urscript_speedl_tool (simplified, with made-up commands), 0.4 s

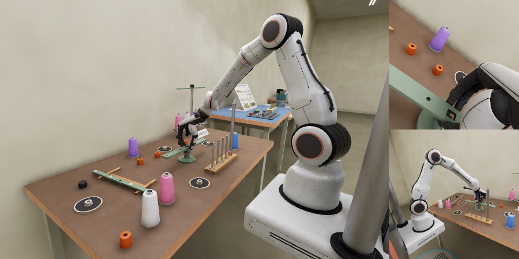R -31 372 1014, -1 100 1, -82 -1 57, 29, tips 21 40 176, 33 91 178, 9 91 178, -14 61 79, -31 59 72. Base. Camera 458, 1 27 96, 100 -3 0

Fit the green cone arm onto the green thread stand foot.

speedl(in_tool([-0.001, 0.000, 0.016, 0.00, 0.00, 0.00]), a=5)
rq_move(227)
set_thumb([-0.003, 0.000, 0.001])
set_index([0.000, 0.000, 0.000])
set_middle([0.000, 0.000, 0.000])
set_ring([0.000, 0.000, 0.000])
set_little([0.000, 0.000, 0.000])
set_base([0.000, 0.000, 0.000])
